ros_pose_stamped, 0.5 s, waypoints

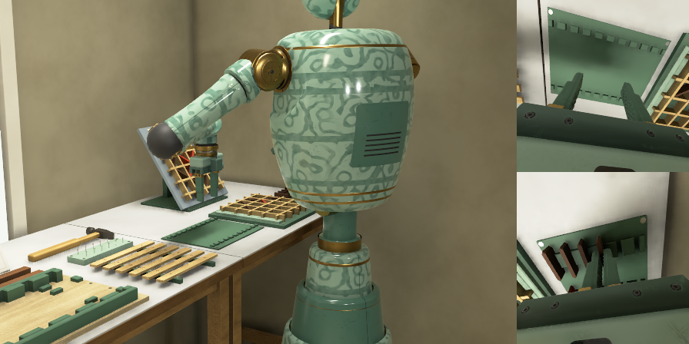R 539 -204 27, 0 0 -100, 47 -88 0, 5. L 272 286 113, 0 0 -100, 47 -88 0, 60. Base. Camera -1448 1177 569, 83 -52 -20, -53 -85 0
right_pose: {position: {x: 0.5389, y: -0.2039, z: 0.0265}, orientation: {x: -0.970, y: -0.242, z: 0.002, w: 0.002}}
right_gripper: {position: 0.0049}
left_pose: {position: {x: 0.2723, y: 0.2858, z: 0.1127}, orientation: {x: 0.970, y: 0.243, z: -0.002, w: 0.000}}
left_gripper: {position: 0.0603}
base: {forward: 0.0000, left: 0.0000, turn_left: 0.000}

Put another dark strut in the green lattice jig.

right_pose: {position: {x: 0.5019, y: -0.1709, z: 0.0689}, orientation: {x: -0.989, y: -0.149, z: 0.001, w: 0.003}}
right_gripper: {position: 0.0000}
left_pose: {position: {x: 0.2720, y: 0.2859, z: 0.1129}, orientation: {x: 0.970, y: 0.241, z: -0.001, w: 0.000}}
base: {forward: 0.0000, left: 0.0001, turn_left: 0.000}
